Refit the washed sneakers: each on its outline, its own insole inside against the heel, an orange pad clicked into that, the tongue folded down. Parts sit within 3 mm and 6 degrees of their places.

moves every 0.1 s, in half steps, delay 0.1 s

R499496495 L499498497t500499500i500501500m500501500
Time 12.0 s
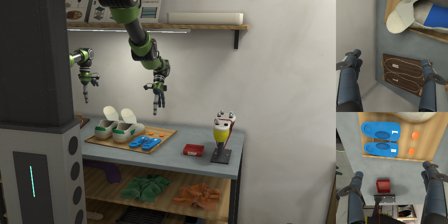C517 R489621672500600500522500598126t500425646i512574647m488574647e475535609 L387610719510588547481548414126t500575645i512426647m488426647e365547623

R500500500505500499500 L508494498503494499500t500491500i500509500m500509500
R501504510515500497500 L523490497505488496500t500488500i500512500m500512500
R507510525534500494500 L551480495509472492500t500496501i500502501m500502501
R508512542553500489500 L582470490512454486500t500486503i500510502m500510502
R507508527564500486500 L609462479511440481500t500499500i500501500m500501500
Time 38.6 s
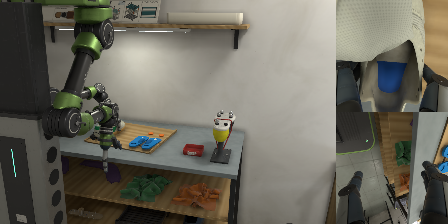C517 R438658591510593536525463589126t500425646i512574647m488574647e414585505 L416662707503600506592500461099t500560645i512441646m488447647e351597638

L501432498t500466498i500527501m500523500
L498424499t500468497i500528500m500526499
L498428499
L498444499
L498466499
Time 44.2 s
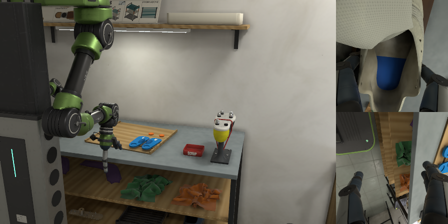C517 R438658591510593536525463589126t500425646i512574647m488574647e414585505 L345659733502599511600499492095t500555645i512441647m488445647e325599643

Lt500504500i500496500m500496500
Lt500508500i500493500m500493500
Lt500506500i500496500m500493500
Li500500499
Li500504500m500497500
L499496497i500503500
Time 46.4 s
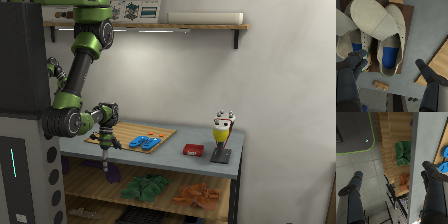C517 R438658591510593536525463589126t500425646i512574647m488574647e414585505 L345627733502599511600499492108t500563645i512438647m488438647e326597646

B500485500
B500476500
B499468500
B499461500
B499455500
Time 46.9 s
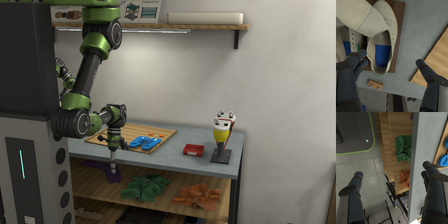C517 R449658588510593536525463589126t500425646i512574647m488574647e423585502 L356627730502599511600499492108t500563645i512438647m488438647e335597643

B500450500
B499444500
B499440500
B499436500
B499433500
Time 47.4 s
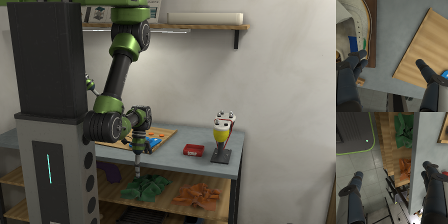C517 R478658579510593536525463589126t500425646i512574647m488574647e451585494 L385627721502599511600499492108t500563645i512438647m488438647e363597635

B499431500
B499431499
B499431499
B499433500
B499435500
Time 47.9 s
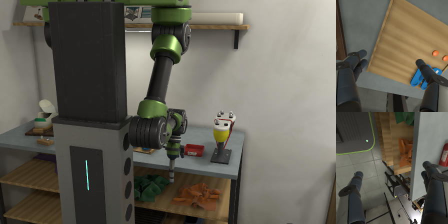C517 R515658568510593536526463589126t500425646i512574647m488574647e487585483 L423627710502599511600499492108t500563645i512438647m488438647e399597624

B499437500
B499441500
B499446500
B499452500
B500458500
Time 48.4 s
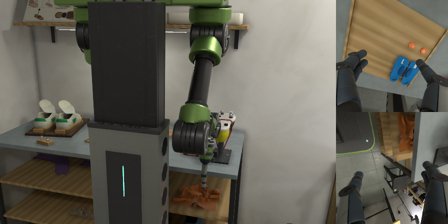C517 R547658558510593536526463589126t500425646i512574647m488574647e519585473 L454627701501599511600499492108t500563645i512438647m488438647e431597614

B500465500
B500473500
B500480500
B500488500
hold
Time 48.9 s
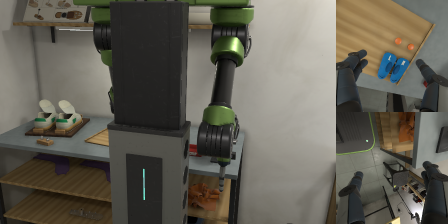C517 R562658554510593536526463589126t500425646i512574647m488574647e537585468 L469627696501599511600499492108t500563645i512438647m488438647e449597609

hold
L493500496501498498500t500498500i500501500m500501500
L491500479500484496500t500490500i500509500m500509500
L486500455499468490500t500487500i500512500m500512500
L481498433499450486500t500487500i500512500m500512500
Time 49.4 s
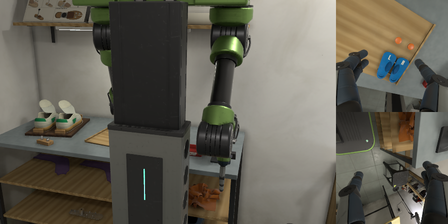C517 R562658554510593536525463589126t500425646i512574647m488574647e538585468 L468628695503599511600498497098t500558645i512442647m488442647e449597608

L474500421499440481500t500487500i500512500m500512500
L472500417500434479500t500487500i500512500m500512500
L469502418500432477500t500487500i500512500m500512500
L467502412501430478500t500488500i500512500m500512500
L467504405503430479500t500488500i500512500m500512500
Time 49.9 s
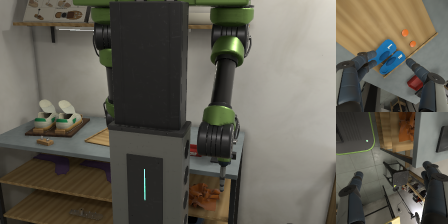C517 R562658554510593536526463589126t500425646i512574647m488574647e538585468 L464628681510599513593486534064t500540645i512459647m488459647e447606588

L467504398507430481500t500488500i500512500m500512500
L468504396511430481500t500488500i500512500m500512500
L468508403513430482500t500489500i500512500m500512500
L472518412512432484500t500495500i500510500m500510500
L476542426511444485500t500496500i500505500m500505500
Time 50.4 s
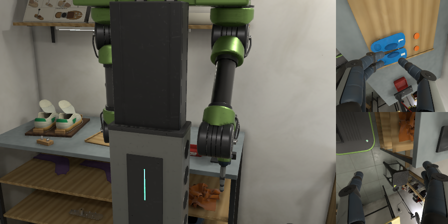C517 R562658554510593536526463589126t500425646i512574647m488574647e538585468 L456629660516595525559470575027t500521645i512477647m488477647e450610556

L479568440509456489500m500502499
L485598457t500490497i500506498m500507498
L492618474t500496499i500504499m500504499
L495614488500494500500t500491497i500508498m500508498
L498596496t500505502i500499501m500498501
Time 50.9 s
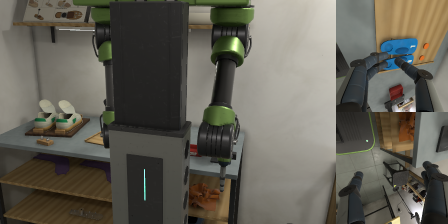C517 R562658554510593536526463589126t500425646i512574647m488574647e538585468 L453643651515593533538464585013t500514644i512484646m488484645e454606533

L499562497
hold
hold
hold
Li500499500
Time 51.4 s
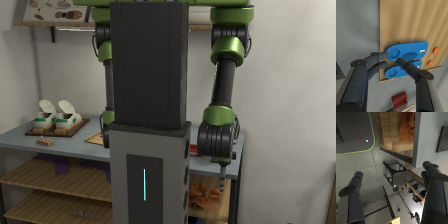C517 R562658554510593536526463589126t500425646i512574647m488574647e538585468 L453656650514593533536464586019t500519646i512483646m488483646e454606532

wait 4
L501500503
hold
L501502503
hold
hold
hold
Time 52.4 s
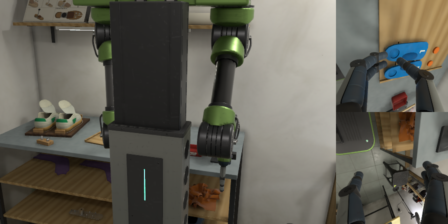C517 R562658554510593536526463589126t500425646i512574647m488574647e538585468 L453656650514593533537464586019t500519646i512483646m488483646e454606532

L503514499
L504530500
L506540501
L503540502
L503540502
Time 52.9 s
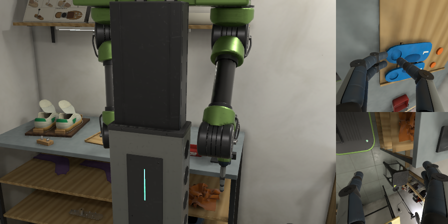C517 R562658554510593536526463589126t500425646i512574647m488574647e538585468 L454661650514593533537464586019t500519646i512483646m488483646e454606532

L502536501
L500524500
hold
hold
Lt500497500i500503501m500503501
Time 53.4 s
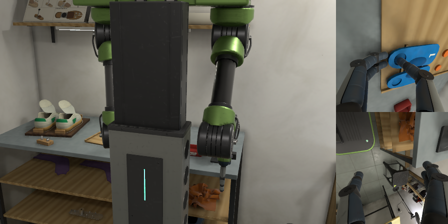C517 R562658554510593536526463589126t500425646i512574647m488574647e538585468 L454666651514593533537464586019t500519646i512483646m488483646e453606533

Lt500493498i500504499m500504499
L500502500t500484493i500511496m500511496
Lt500477489i500517493m500517493
Lt500503502i500499501m500499501
Lt500501501i500501500m500500501
Lt500502502i500499501m500499501
